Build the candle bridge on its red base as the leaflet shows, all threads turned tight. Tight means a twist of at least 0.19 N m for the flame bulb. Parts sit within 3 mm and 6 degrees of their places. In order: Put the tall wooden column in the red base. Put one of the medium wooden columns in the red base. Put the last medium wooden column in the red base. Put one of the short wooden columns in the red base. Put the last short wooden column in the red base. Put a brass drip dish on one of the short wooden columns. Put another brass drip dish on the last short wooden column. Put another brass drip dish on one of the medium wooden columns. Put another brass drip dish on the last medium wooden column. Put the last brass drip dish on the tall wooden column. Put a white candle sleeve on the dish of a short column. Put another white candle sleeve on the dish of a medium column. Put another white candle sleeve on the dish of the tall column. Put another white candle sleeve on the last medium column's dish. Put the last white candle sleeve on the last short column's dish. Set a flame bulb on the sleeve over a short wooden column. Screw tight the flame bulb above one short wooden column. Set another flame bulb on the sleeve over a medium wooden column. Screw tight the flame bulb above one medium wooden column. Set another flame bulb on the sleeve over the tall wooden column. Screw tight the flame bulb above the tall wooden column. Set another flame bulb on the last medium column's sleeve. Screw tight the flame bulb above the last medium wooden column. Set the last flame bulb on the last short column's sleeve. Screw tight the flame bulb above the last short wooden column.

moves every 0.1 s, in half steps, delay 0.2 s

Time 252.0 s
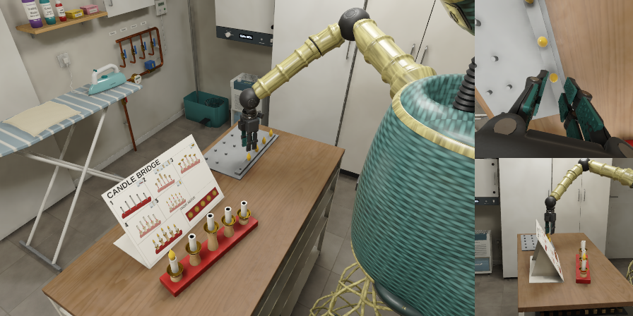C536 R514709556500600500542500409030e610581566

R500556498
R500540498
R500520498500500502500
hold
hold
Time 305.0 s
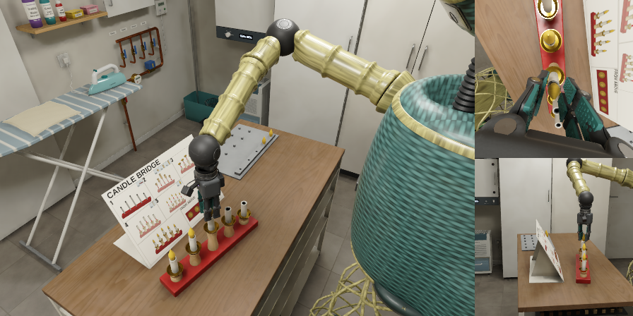C536 R477682430500600499460501592028e539577522

R500498500500500500472
hold
hold
hold
hold
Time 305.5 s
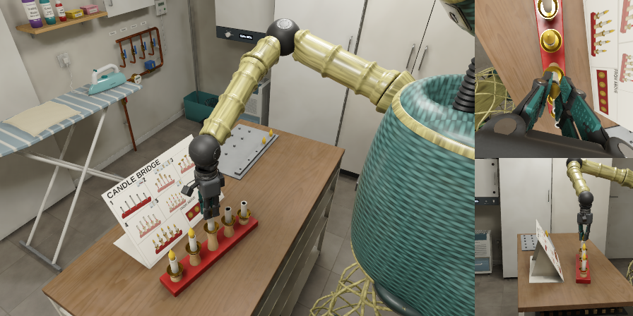C536 R477681430500600499460501592015e539577522

R500500500500518500500
R500500500500546500500e500494498
R500500500500572500500
R500500500500592500500e499480490
R500500500500604500500e499480490
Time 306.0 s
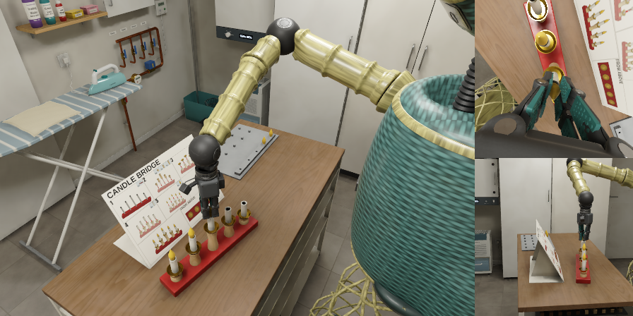C536 R477681430500600499490501599015e539575521

R500500500500608500500
R500500500500608500500e499474486
R500500500500606498500
R500500500498606500500e499474484
R500500500500606500500e499472484
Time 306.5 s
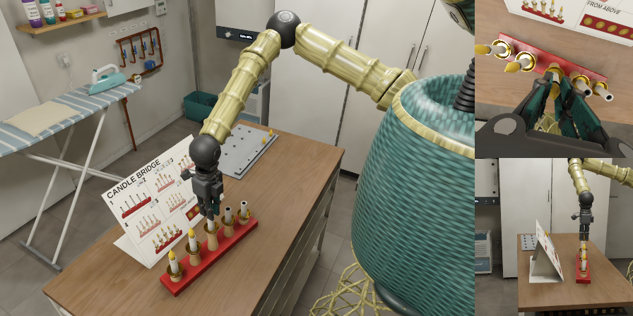C536 R477682430500600499577501564015e539569518

R500500500500608498500
R500500500500606500500e500468478
R500500500500606500500
R500500500498606500500e500466476
R500500500500606500500
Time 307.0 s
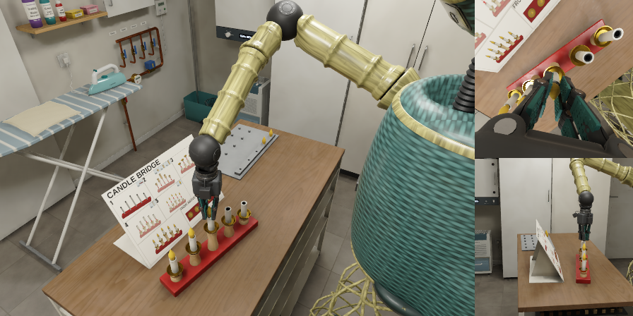C536 R477682430500600499595500470015e538560512

R500500500500606500500e500462470
R500500500500608500500
R500500500498606500500e501460464
R500498500500602500500
R500498500500598500500e501460458
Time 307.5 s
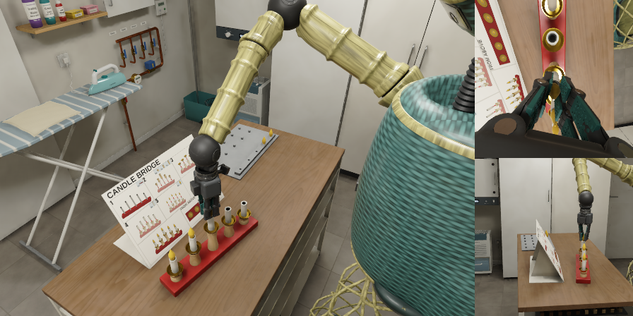C536 R477682430500600499527499404015e538549502

R500498500500586500500
R500498500500570500500
R500498502500560500500e500474470
R500498500500556500500
R500498502498554500500
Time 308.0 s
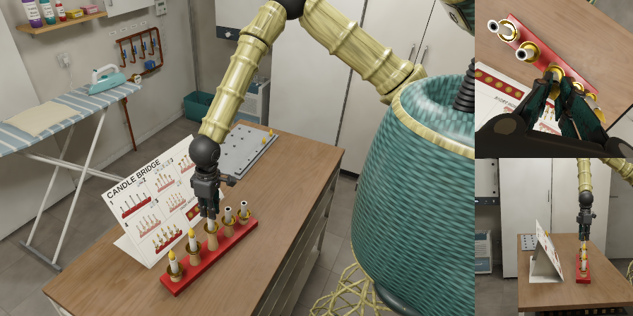C536 R477682430500600499454499411015e538541492

R500498502500554500500
R500498500500556500500e502478468
R500498500500556500500
R500498502500554500500
R500498502500556500500
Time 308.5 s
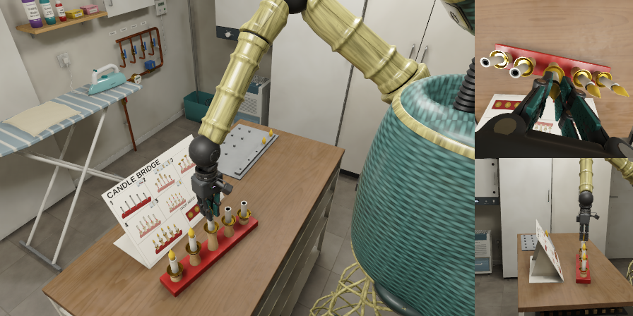C536 R477682430500600499417499444015e538535483

R500498500500556500500e503480462
R500498502500556500500
R500498502500556500500
R500498502502556500500e501482458
R500498500502556498500
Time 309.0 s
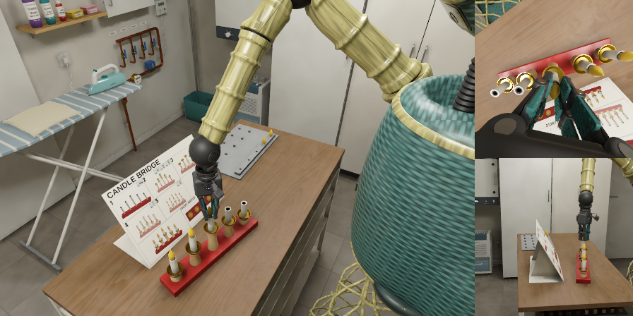C536 R477682430500600498400500491016e538529472

R500498502500556500500
R500498502500554500500
R502498500500556500500
R500498502500554500500
R500498502500552500500e503490462
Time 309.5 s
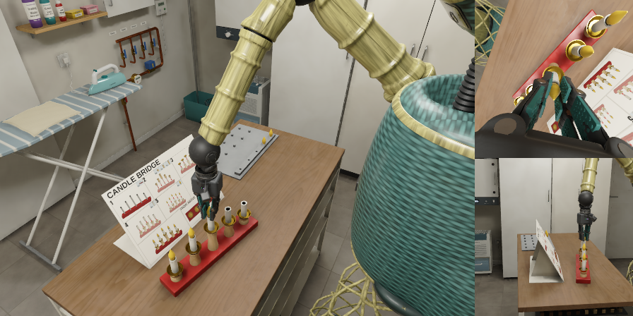C536 R477682430500600499408501540015e538526462

R500498502502540500500
R500498502502520500500
hold
hold
R500498502500500500515
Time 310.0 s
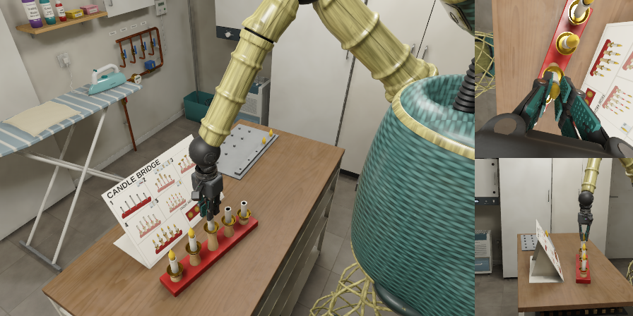C536 R477682430500600499422501563015e539524455

hold
hold
hold
R502496498
R500476498
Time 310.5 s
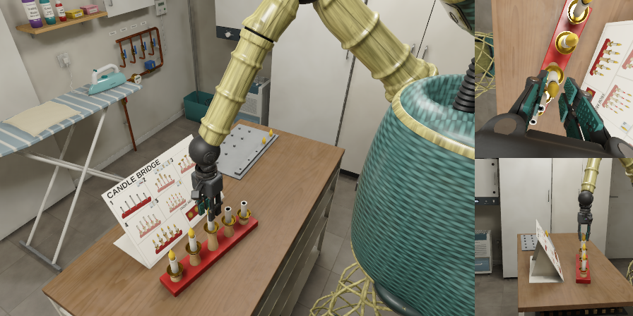C536 R477682430500600499422501563030e539524456

R500454500e525476514
R502434502e536464521
R505430510e540462523
R511444533500496500500e539468537
R521468560500488498500e536478557
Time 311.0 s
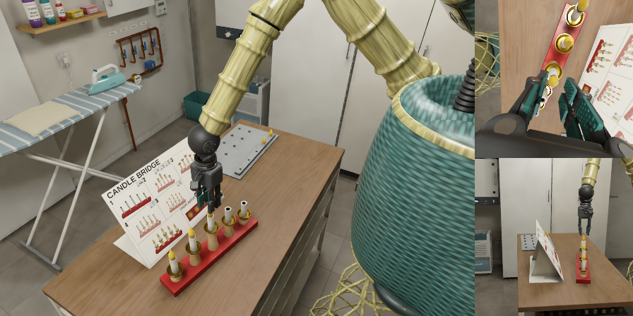C536 R478669431499600499422500563030e546517459

R530488585500478498500e532490575
R531500597500470500500e531498587
R533508593500464500500e527506586
R530510583502462500500e526510582
R528514578502462498500
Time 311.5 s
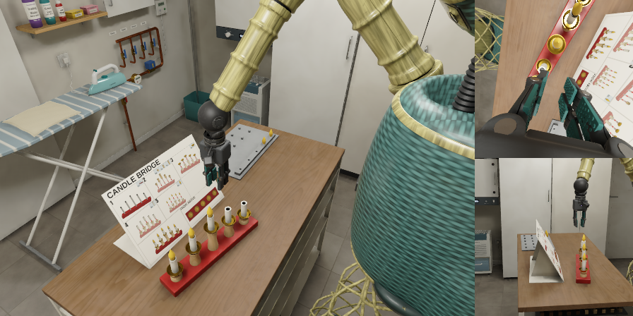C536 R485666452500600499410500544030e555514478

R526514578502462498500
R528516582500462500500
R530516581500462500500e532520581
R530516581502464500500e534522579
R528516578502464500500e536524573
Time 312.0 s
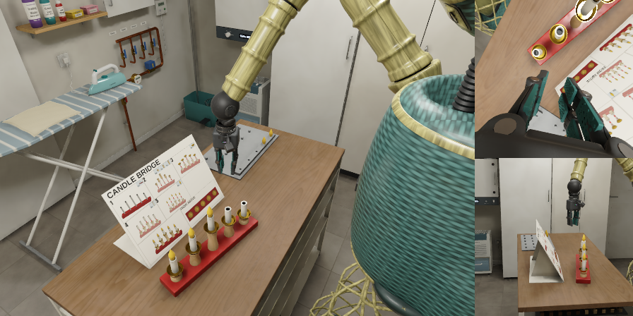C536 R493670474500600499400500510030e564519500

R528518578502462498500e538526573
R528518578502462498500
R528518580500462500500
R528520580500462500500e547532570
R528520578502462500500e547534568
